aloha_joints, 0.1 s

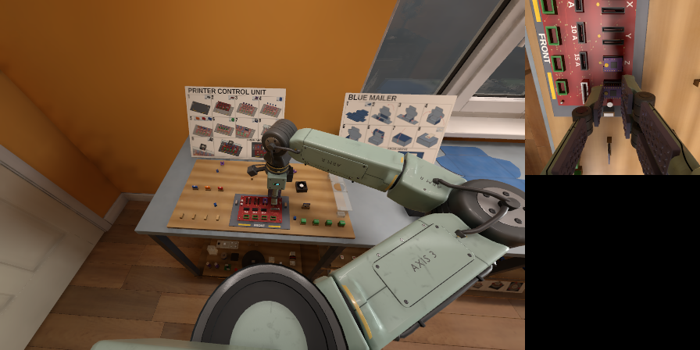R joints 68 99 -85 130 -80 88 -28, 587 -11 66, 0 0 -100, 100 0 0, 20. Torso joints 591. Base. Head 4 48. Camera 235 5 568, 67 5 -74, 7 -100 0
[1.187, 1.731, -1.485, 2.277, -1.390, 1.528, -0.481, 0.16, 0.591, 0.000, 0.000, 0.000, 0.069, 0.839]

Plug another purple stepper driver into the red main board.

[1.189, 1.726, -1.494, 2.278, -1.399, 1.524, -0.485, 0.00, 0.591, 0.000, 0.000, 0.000, 0.070, 0.839]
